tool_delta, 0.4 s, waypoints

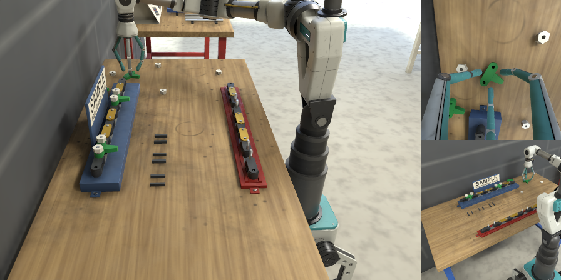R -313 635 1544, 0 100 0, 94 0 -34, 50, tips 0 -31 200, 27 16 199, -28 15 199. Base. Camera 666, 1 53 85, 100 -3 0

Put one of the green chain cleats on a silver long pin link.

R499500517500499500501t500500500i500500500m501500500 B500500500
